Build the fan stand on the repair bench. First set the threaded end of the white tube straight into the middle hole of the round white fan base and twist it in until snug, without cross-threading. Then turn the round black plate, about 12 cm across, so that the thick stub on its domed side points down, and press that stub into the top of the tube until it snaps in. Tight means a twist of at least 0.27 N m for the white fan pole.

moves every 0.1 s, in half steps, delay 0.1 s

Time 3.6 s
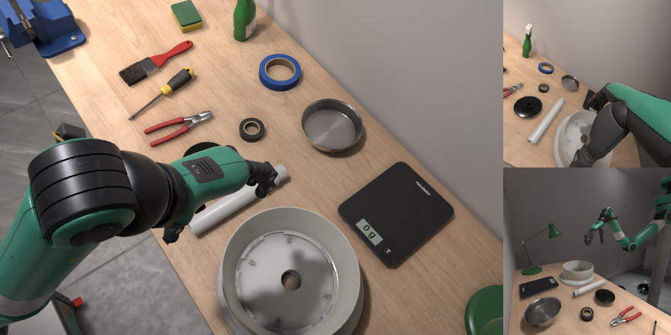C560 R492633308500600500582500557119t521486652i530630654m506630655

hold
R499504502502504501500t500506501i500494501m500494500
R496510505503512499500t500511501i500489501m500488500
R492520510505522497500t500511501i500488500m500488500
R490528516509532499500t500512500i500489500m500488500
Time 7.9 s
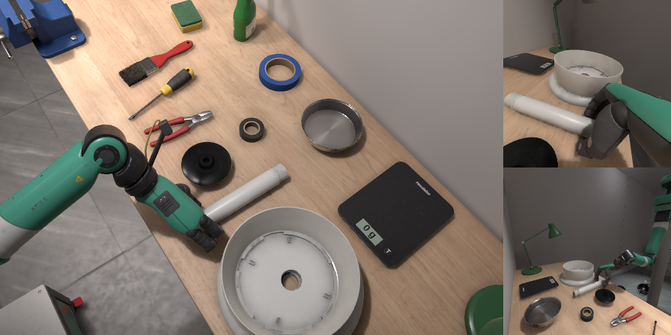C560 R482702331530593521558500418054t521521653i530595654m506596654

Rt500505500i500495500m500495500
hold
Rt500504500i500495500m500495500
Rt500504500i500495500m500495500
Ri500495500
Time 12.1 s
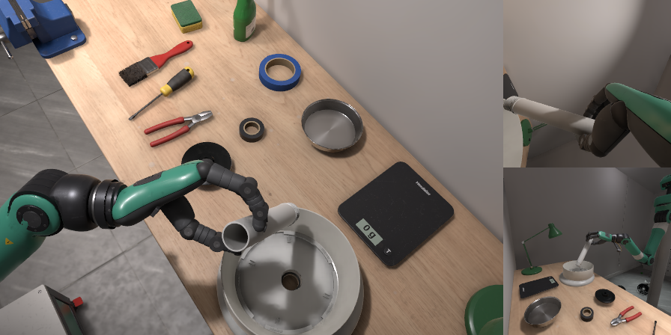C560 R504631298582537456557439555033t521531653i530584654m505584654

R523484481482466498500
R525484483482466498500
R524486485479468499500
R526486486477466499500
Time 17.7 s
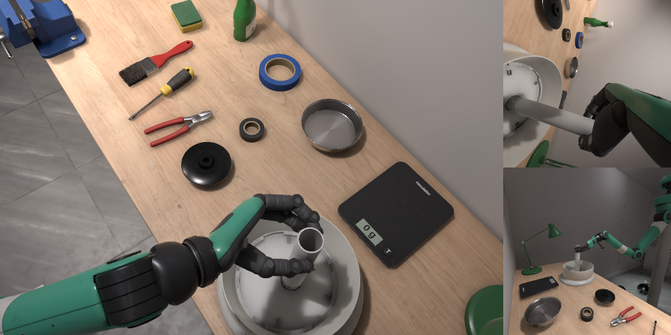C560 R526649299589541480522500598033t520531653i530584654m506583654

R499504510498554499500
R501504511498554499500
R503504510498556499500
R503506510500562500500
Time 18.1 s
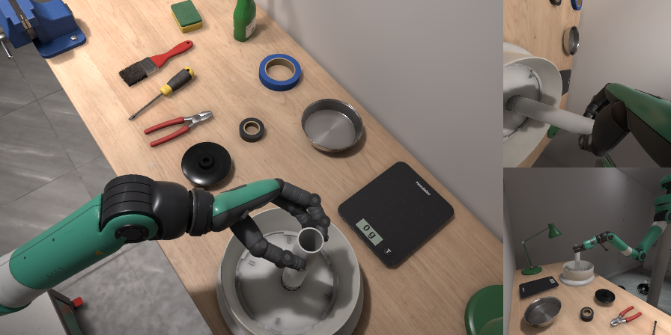C560 R526649299573541445560501580033t521530653i530584654m506583654

R505504510500566500500
R507504511498566499500
R508504509498564499500
R506504508500556500500
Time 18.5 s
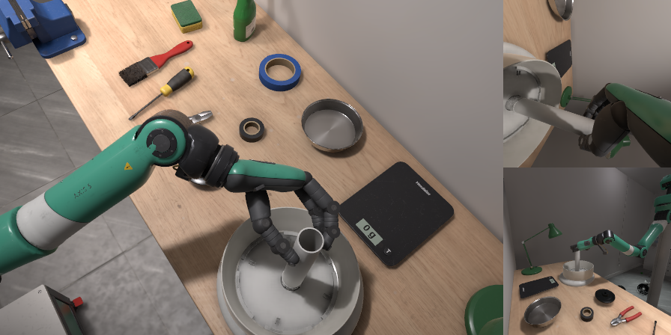C560 R527649300539541417590501543033t520530653i530584654m506583654

R502502507500544500500
R501502504500528500500
R499502504500512500500
hold
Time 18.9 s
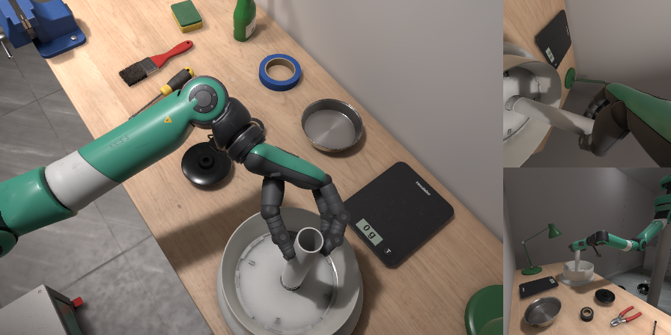C560 R527649300514540410599500515033t521531653i530584654m506583654

hold
Rt503519496i500488497m500494498
R497500503499494502500t500503500i500498500m500499500
R493500502499482502500t500499500i500501500m500501500
R491502501500470500500t500499500i500501500m500501500
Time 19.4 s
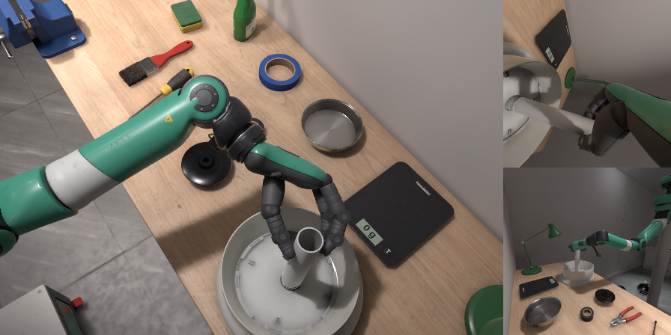C560 R527649300515540410599501517034t521530653i530585654m506584654

R490502499504454501500t500498499i500501499m500502499
R489500494508442503500t500498500i500502500m500502500
R488496492508438503500t500497500i500504500m500504500
R491496490507438504500i500503500m500503500
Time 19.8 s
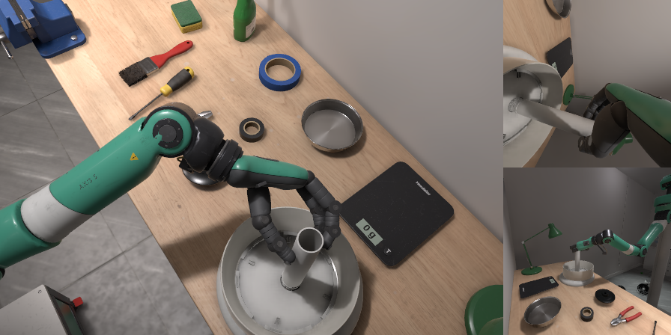C560 R526650300543544421588501548039t520527653i530587654m506587654

R493496489506440506500t501499500i500501500
R493496489508440507500
R495496490508440509500
R496496488505438510500
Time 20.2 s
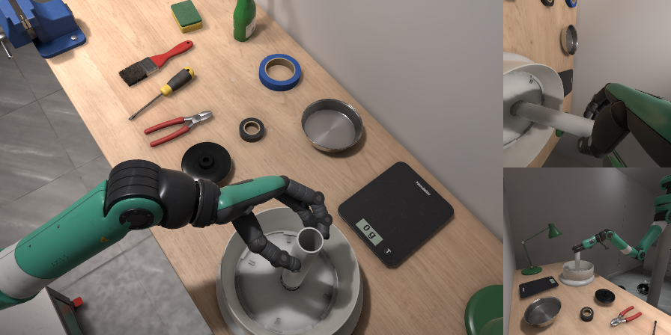C560 R526650300571550451556501583044t521525653i530590654m506589654

R498496489505434510500t500501500
R498496487504428512500
R501496485501420515500
R501496485499422515500
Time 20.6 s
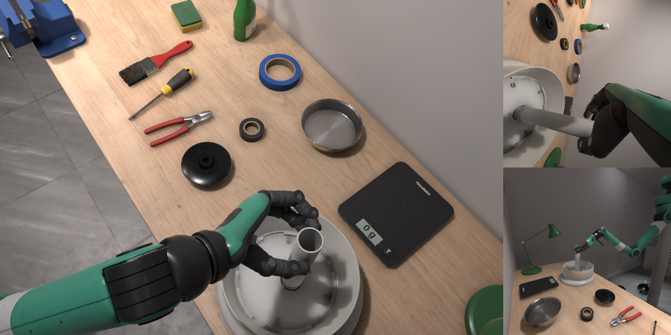C560 R525650299582557492509501600044t521526653i530590654m506590654

R503494486501430511500
R504496489499434510500
R504496489497440508500i500496500m500496500
R503496491499452504500
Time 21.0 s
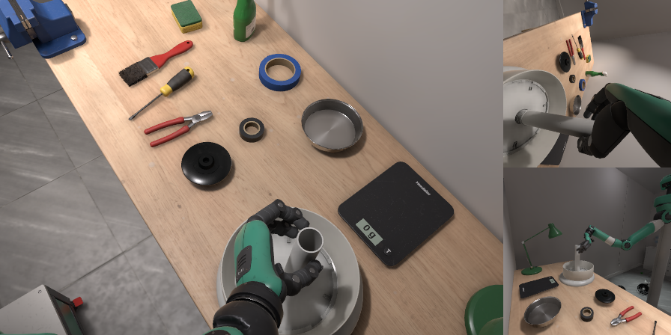C560 R525649298569563535455500589044t521526653i530590654m506590654

R502498494499468502500i500496500m500496500
Ri500496500m500496500
Ri500496500m500496500
R499500502i500496500m500496500
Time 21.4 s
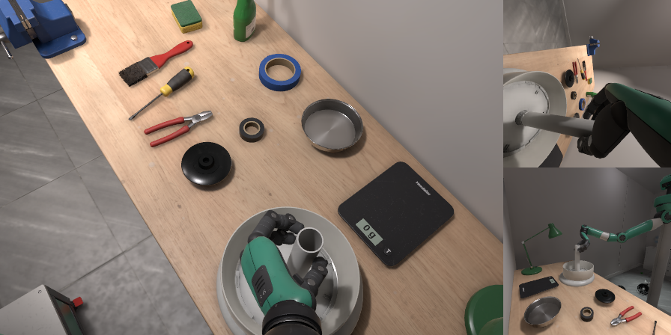C560 R525649298558564551434500575039t521526653i530585654m506585654

R499500502500510500500t501504500i500498500m500499500
R499502504500524500500t502517497i500491498m500496499
R498502506500538500500t503529493i500484495m501493497
R497502509500556500500t503533490i499480493m501490496
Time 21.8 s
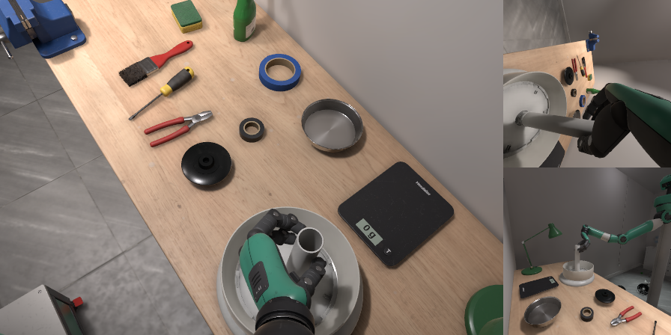C560 R525649298562564545441500581035t521527653i530583655m506583654

R496502513500568500500t503533490i499478493m501488496
R497502516500576500500m500488496
R498502518501582498500
R501502517501584498500
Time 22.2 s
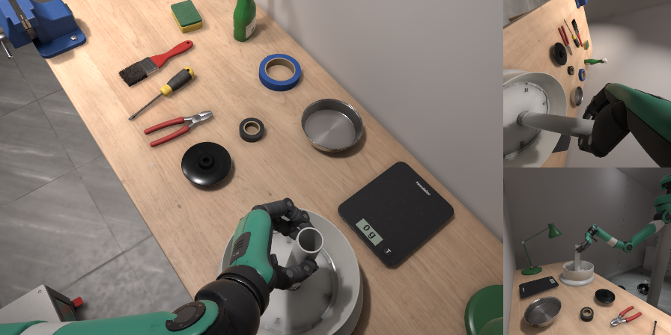C560 R525649299575565510486500599033t521529653i530582654m506582654

R503502516501584498500
R506502515499580497500
R508500513499578497500
R510502514499578497500
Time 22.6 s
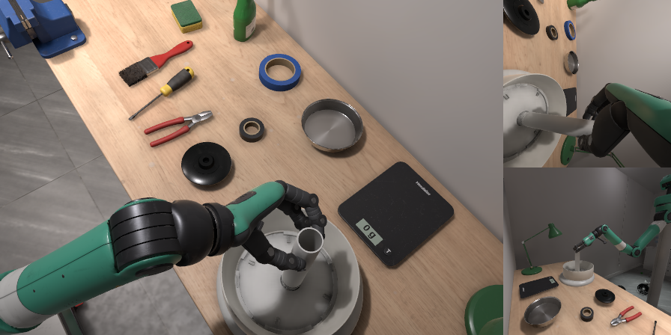C560 R526649300567565464547500588032t521529653i530582654m505582654

R513502513499582497500
R513500511499580497500
R512500508498572499500
R513500506498566499500
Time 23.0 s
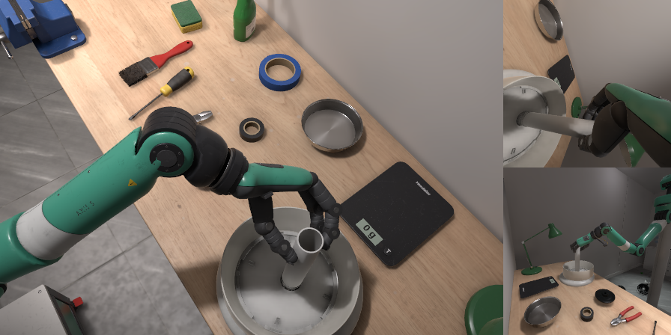C560 R527650301534565432589500546032t521529653i530582654m505581654

R509500503499554497500
R506498502499538497500
R503498503500518500500
R501498503500504500500
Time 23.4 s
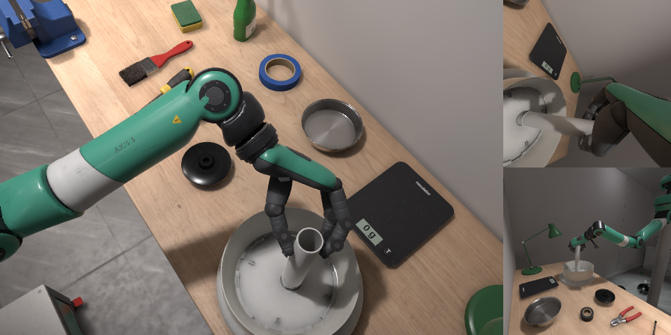C560 R527650301505564424600500506032t521529653i530582654m505582654

hold
hold
R499498502t503524494i500485496m501492497
R499498502500494500500t501507499i500496499m500498499
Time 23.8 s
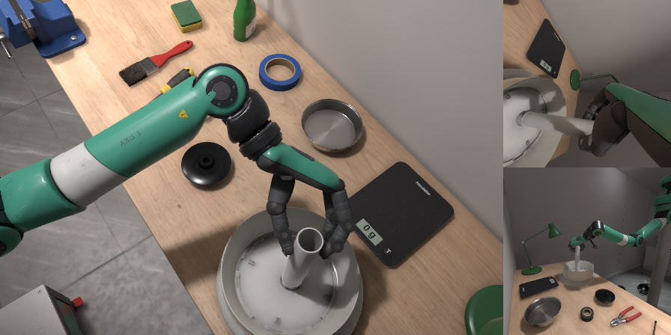C560 R528650301503564424600500504032t521529653i530582654m505582654

R497498503500482500500t500499500i500501500m500501500
R493498502500466500500t500499500i500501500m500501500
R490500499500446500500t500499500i500502500m500502500
R487500496500432500500t500498500i500502500m500502500
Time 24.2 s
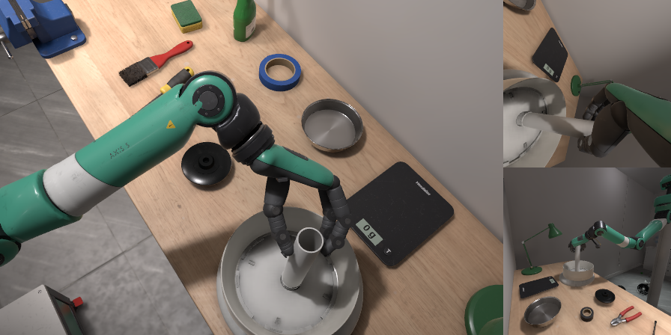C560 R527649301514565425598500518037t521526653i530583655m505584655

R486500491500426500500t499496500i500506500m500506500
R489502490500420500500t500497500
R489502488500420500500t500501500
R492500487500424500500
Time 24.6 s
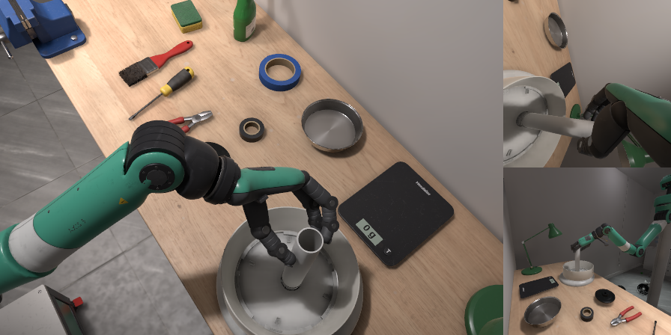C560 R526649301552565444573500568045t521523653i530589655m505589655

R494500485499424502500
R495502484501422503500
R498502482501416503500t500501500
R503502480501410503500
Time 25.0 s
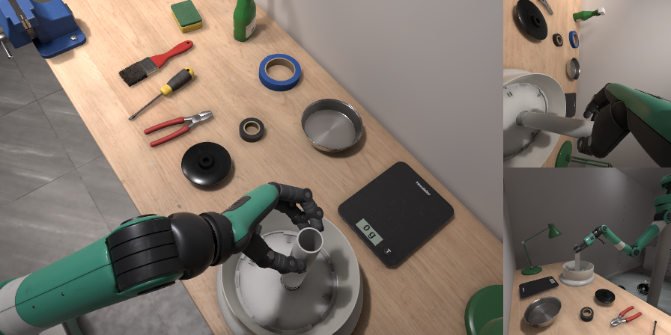C560 R525649300575564482522500597044t521525653i530590655m505590655

R505500480501414503500t500502500
R505500485501426503500
R504500487501434503500i500497500m500497500
R504498489501446503500i500495500m500494500
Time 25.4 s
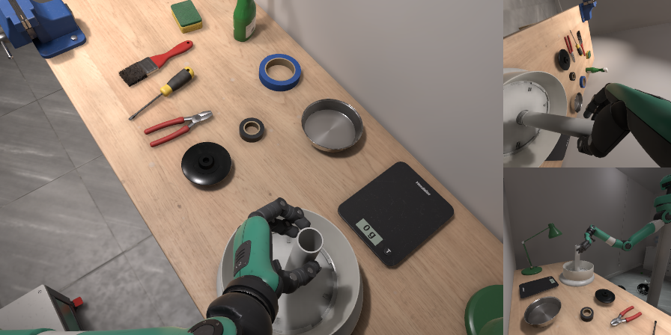C560 R525650299571564530461501592044t521526654i530590655m505590655

R503498492499460502500i500495500
R501498498499478502500i500495500m500494500
Ri500495500m500494500
R500500500497502501500i500495500m500494500
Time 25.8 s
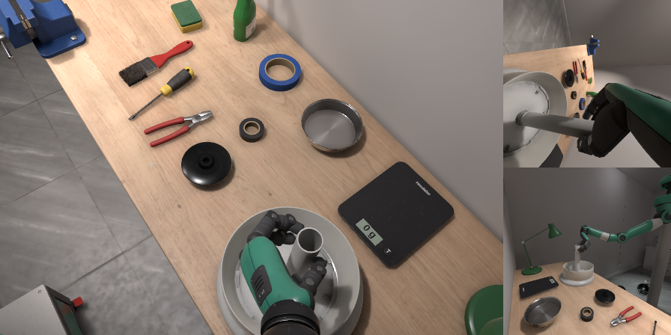C560 R525649298558564551434500575038t522526654i530584655m505584655

R500502500497506501500t500507499i500497499m501498499
R499502502500516500500t501520496i500490497m501495498
R499502504500530500500t503532491i499483494m501492496
R497502508500548500500t503535489i499480493m500489495
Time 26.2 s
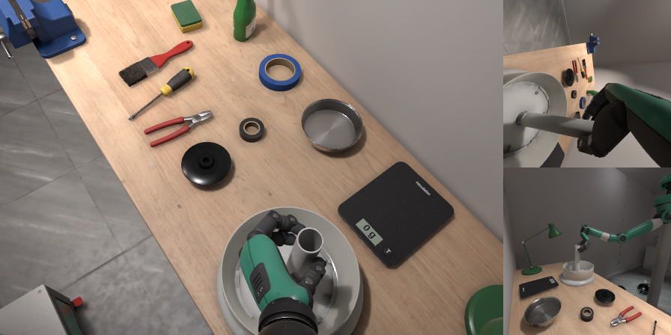C560 R525649298560564547438500579035t521527653i530582655m506582655

R496502511500560500500i499479493m500487495
R496502513500568500500i500478493
R499502516501580498500t504534490
R501502517501588498500
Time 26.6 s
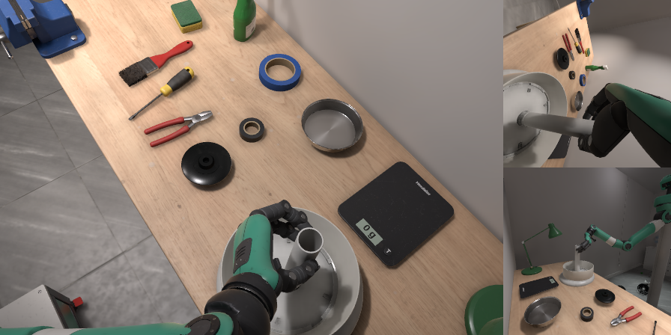C560 R525650299574565518477500597033t521529653i529582654m505582654

R503502516501588498500
R506502515501582498500
R506502513499578497500
R509502511499578497500
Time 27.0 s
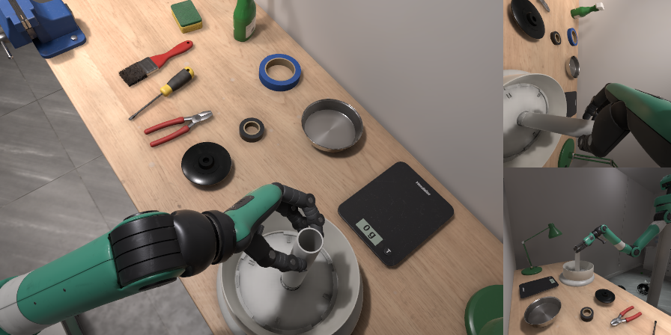C560 R526650300569565470540500592033t521528653i530581654m505581654

R511502510499580497500
R511502510498582499500
R512502508498578499500
R513502504499570497500
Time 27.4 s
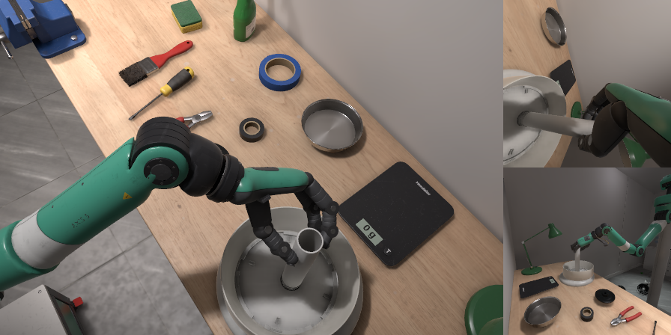C560 R527650301539565435585501552033t521528653i530581654m505581654

R511500504499560497500
R508500503498546499500
R504500501500528500500
hold
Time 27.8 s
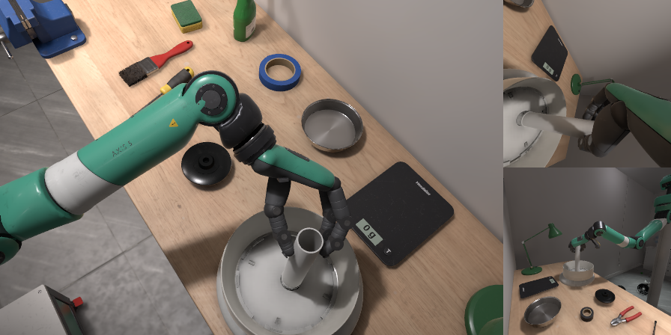C560 R527650301506564424600500508033t521528653i530581654m505581654

hold
Rt504533491i499480494m501488496
R499498502500498500500t502516496i500490497m500494498
R497498501500494500500t500499500i501500500m500499500
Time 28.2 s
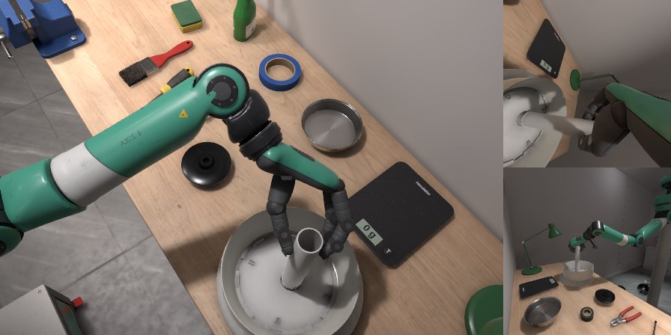C560 R528650301503565424600500504033t521528653i530581654m505582655

R496498501500482500500i500501500m500501500
R494498500500466500500t500499500i500501500m500502500
R490500499500448500500t500499500i500501500
R487502496500434500500t500497500i500503500m500503500
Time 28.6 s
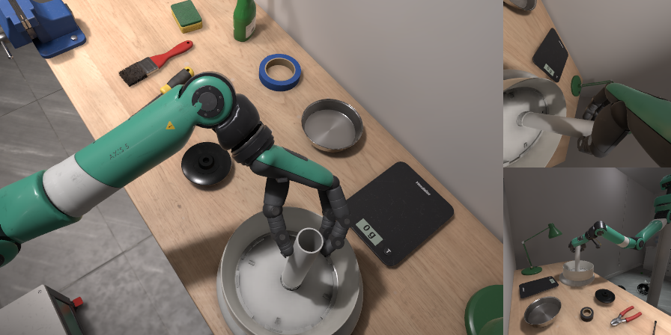C560 R527650301514565425598500519037t521526653i530584655m505584655

R486502491500424500500t500496500i500506500m500507500
R489500490500420500500t500499500m500506499
R489498488500420500500t500501500
R492500487500422500500t500502500m501500500
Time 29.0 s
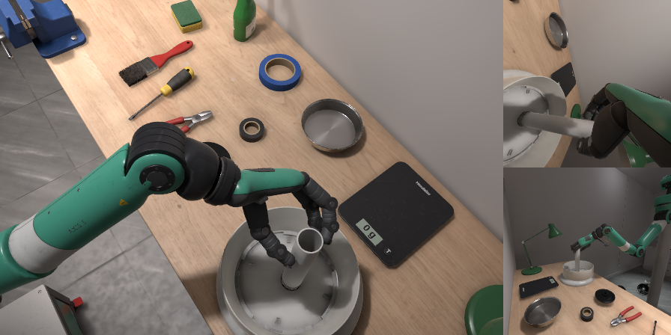C560 R526650301552565444573500568046t521523653i530589655m505590655

R494500485500424500500t500502500
R497502484501422503500
R499502483501416503500
R500500481501410503500
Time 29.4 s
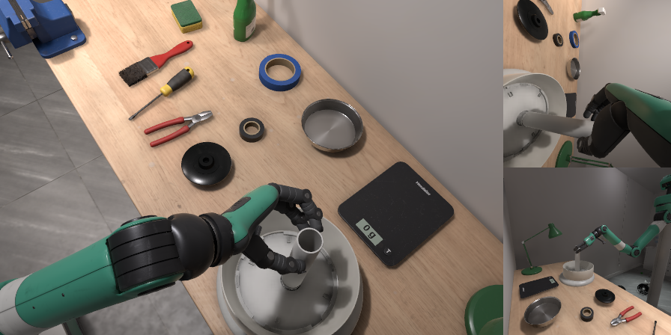C560 R525650300575564483522501597044t522525653i530590655m506590655

R502498482501414503500
R506498483502424501500
R506498487501434503500t500503500i499497500m500497500
R506498489501446503500t500506500i499495500m500494500
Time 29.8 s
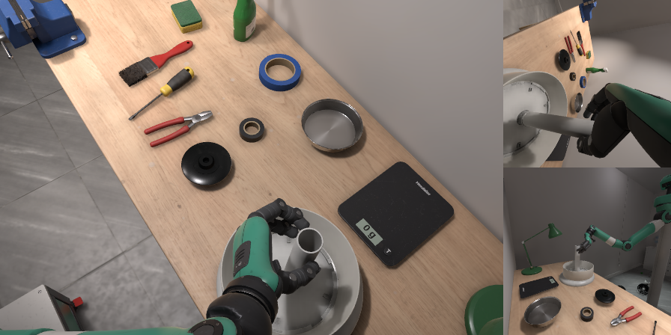C560 R525650299571564530460501592044t522525653i530590655m506590655

R503498492499460502500t500501500i500495500
R501498496499480502500i500494500m500494500
R500500500i500494500m500494500
Rt499502500i500499500m500499500
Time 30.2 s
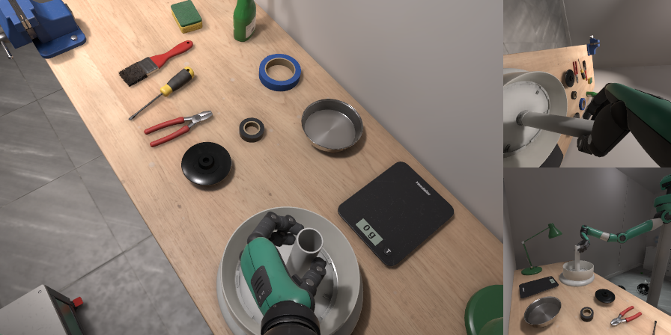C560 R525649298558564551434500575037t522526654i530584655m506584655

R500500500497504501500t500514497i500494498m500497498
R499502502498516499500t502526494i500487496m500494497
R498502506500530500500t503534489i500479493m500489495
R497502509500548500500t503533490
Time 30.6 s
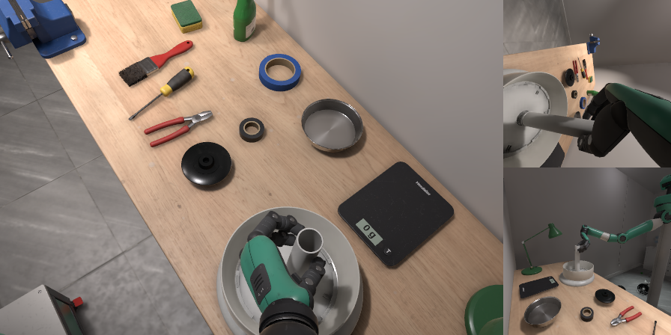C560 R525650298560564547438500579034t521529653i530583655m506583655

R496502511500560500500t503533490i499478493m500488496
R496502513500568500500
R499502516501580498500
R501502517501588498500
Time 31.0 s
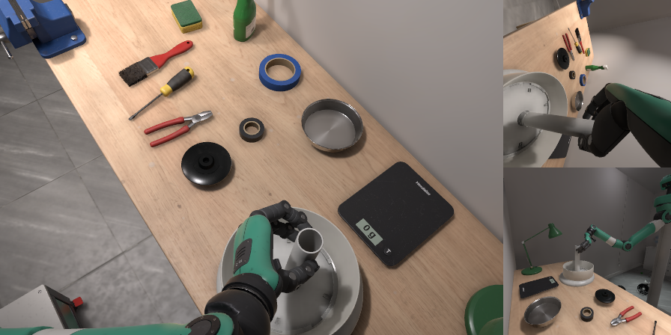C560 R525650299574565517477500597032t521529653i530582654m505582654

R503502516501586498500
R505502516501582498500
R508502515499580497500
R509502511499578497500
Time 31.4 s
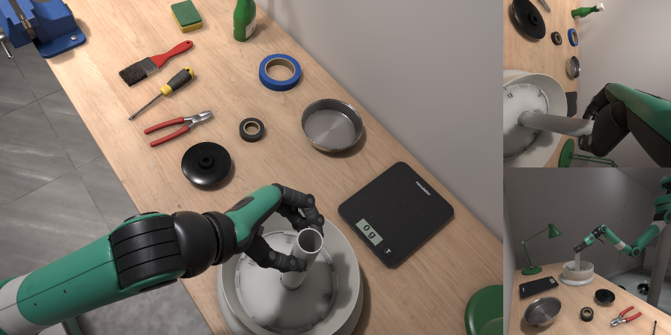C560 R525650300569566470540500592032t521529653i530582654m505582654

R511502510499580497500
R513502511499580497500
R513500506498576499500
R513500504498572499500
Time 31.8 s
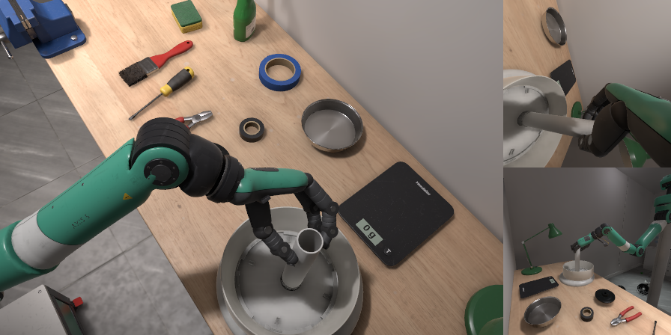C560 R526650301540565435585500552032t521529653i530582654m505582654

R511500504499560497500
R508500501499546497500
R506498502498528499500
R502498501500510500500
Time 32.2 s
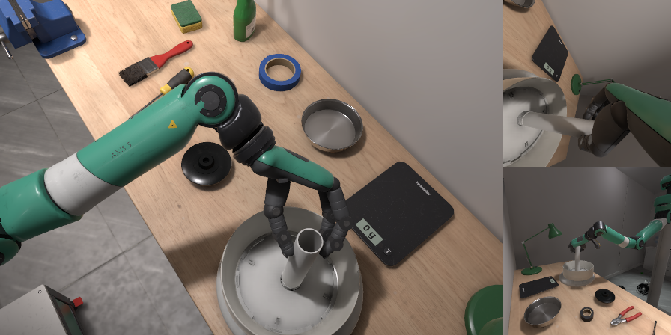C560 R527650301506564424600500508032t521529653i530582654m505582654

hold
hold
hold
hold
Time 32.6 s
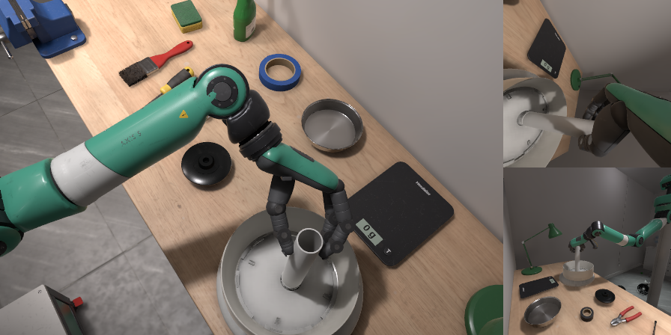C560 R527650301503565424600500504032t521529653i530582654m505582655

hold
R499496502
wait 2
Rt503524494i500485496m501492497
R499496502500494500500t501507499i500496499m500498499
R496496501500480500500t500499500i500501500m500501500
R494498500498466499500t499499500i500501500m500501500
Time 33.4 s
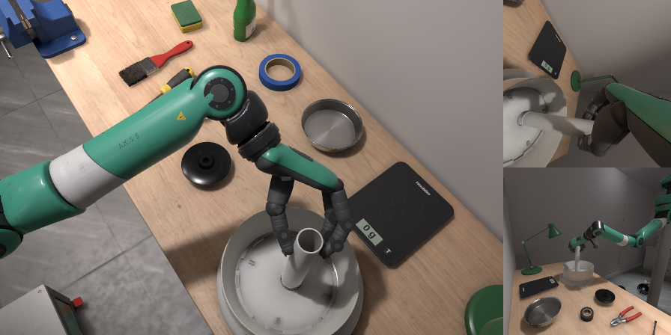C560 R527650301506565424600500508034t522528653i530583655m505583655

R490500499500448500500t499498500i500501500m500502500
R487502496500434500500t499498500i500502500m500502500
R486502491500424500500t499496500i500506500m500506500
R489502490500420500500t500498500
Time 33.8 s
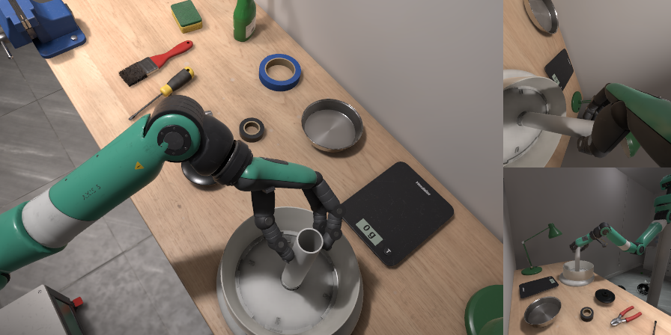C560 R526650301538565434587500549040t521526653i530585655m505586655

R489502488500422500500t500500499
R490502486499424502500t500502500
R492502485501422503500
R496504486501420503500
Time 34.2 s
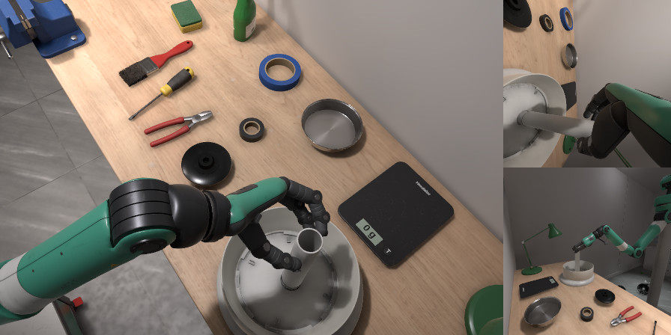C560 R525649300569564466544501590045t521525653i530590655m505590655

R499504485501416503500
R500502481501412503500
R503500480501416503500
R503500484501424503500
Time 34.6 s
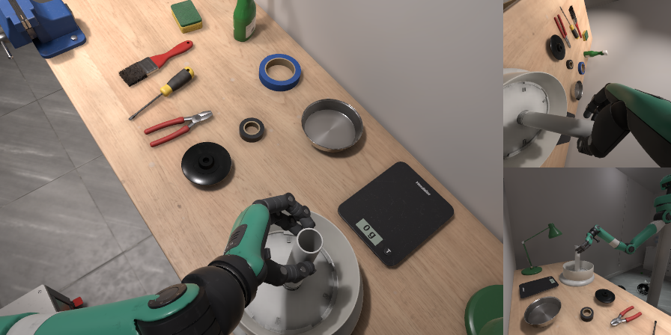C560 R525650299576564514481501598044t521525654i530590655m505590655

R504500487501432503500t500503500i500497500m501497500
R506500489501446503500t500506500i500494500m501494500
R503500492501460504500m500494500
R499500497499480504500t500500499i500494500m500494500
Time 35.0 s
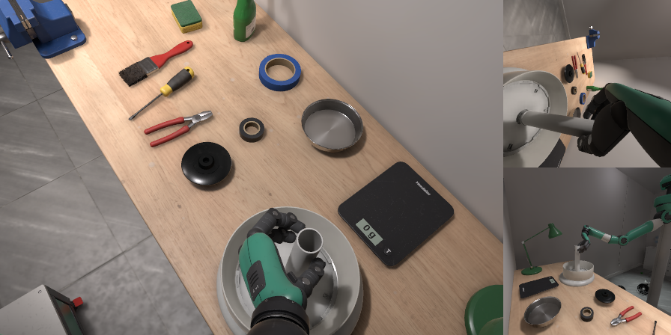C560 R525650298561564547439500579038t522528654i530586655m506586655

Ri500494500m500494500
Rt500507499i500496499m500498499
R500502500500504500500t501522496i500491497m500496498
R499502502500516500500t502533491i499484494m500493496
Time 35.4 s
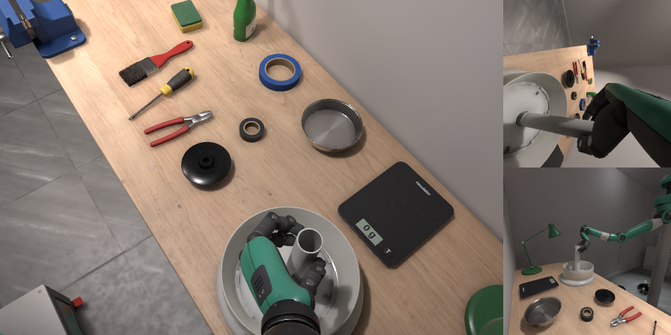C560 R525650298558564550435500576035t522527653i530583655m506583655

R498502506500530500500t503535489i499480493m500490495
R497502509500546500500m501489496
R496502513500560500500
R497502516500568500500i500479494
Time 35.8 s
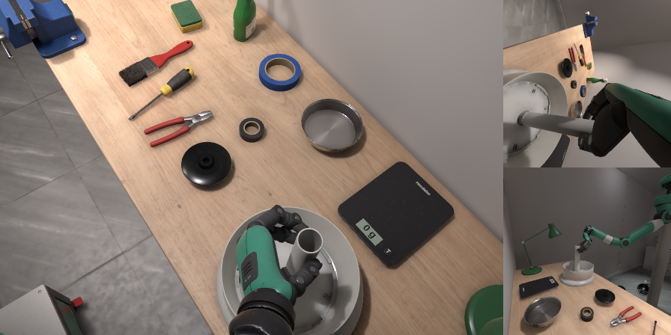C560 R525650298569565532458500591033t521530653i530583654m506583654

R499502516500578500500
R501502517501586498500
R502502518501584498500
R505502516499582497500
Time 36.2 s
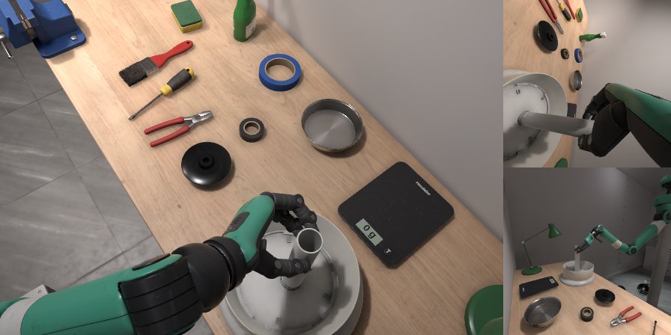C560 R525650299575565487517500599033t521530653i530582654m506583654

R508502515499580497500
R508502513499578497500
R511502510498578499500
R514502509498580499500
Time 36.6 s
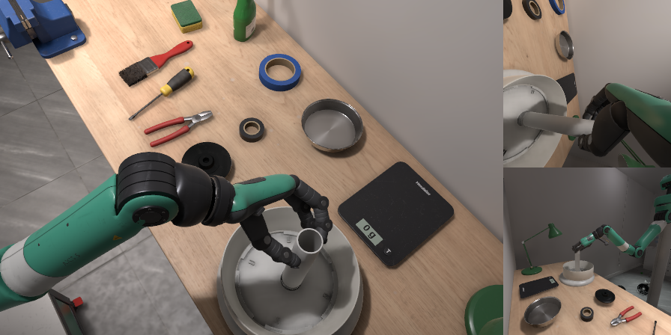C560 R526650300554565447570500571033t521530653i530582655m506583654

R515502507499578497500
R513502504499572497500
R511502504498562499500
R510502501498548499500
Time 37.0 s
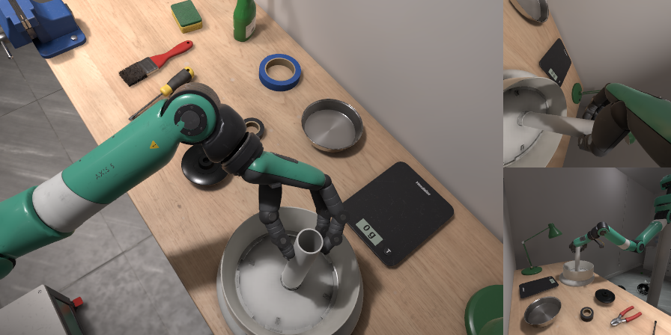C560 R527650301517565426598500522033t521530653i530582655m506583654

R506500500498528499500
R502500501500510500500
hold
hold
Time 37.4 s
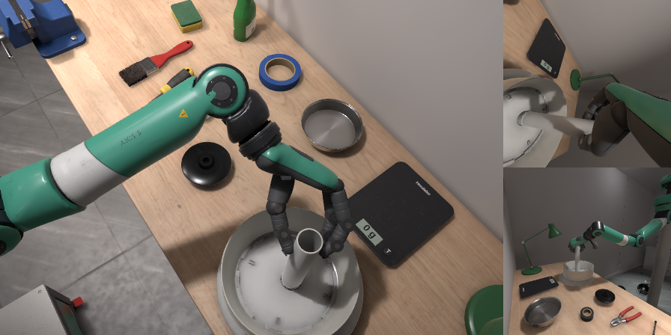C560 R527650301503564424600500504033t521530653i530582655m506583654

R500500500500498500500t503526493i499484495m500491497
R498498499500494500500t501509498i500495499m500497499
R496498499500482500500t500499500i500501500m500501500
R494500500500466500500t500499500i500501500m500501500
